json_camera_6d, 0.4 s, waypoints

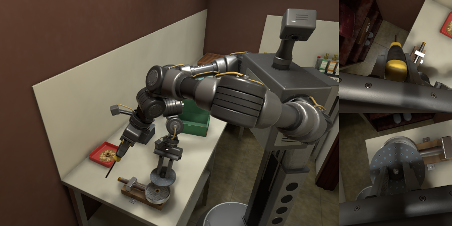R -26 254 1020, -23 97 7, -91 -24 34, 29. L -156 123 808, -49 74 46, 20 -42 88, 29. Base. Camera 908, 3 -85 -53
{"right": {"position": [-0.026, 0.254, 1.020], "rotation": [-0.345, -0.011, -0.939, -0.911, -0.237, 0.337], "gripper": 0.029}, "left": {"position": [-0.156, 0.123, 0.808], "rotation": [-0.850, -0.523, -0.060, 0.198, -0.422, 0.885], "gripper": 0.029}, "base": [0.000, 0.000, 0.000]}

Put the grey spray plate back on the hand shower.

{"right": {"position": [-0.050, 0.301, 1.014], "rotation": [-0.241, 0.008, -0.970, -0.955, -0.178, 0.236], "gripper": 0.000}, "left": {"position": [-0.156, 0.123, 0.808], "rotation": [-0.850, -0.524, -0.061, 0.198, -0.423, 0.884], "gripper": 0.000}, "base": [0.000, 0.000, 0.000]}
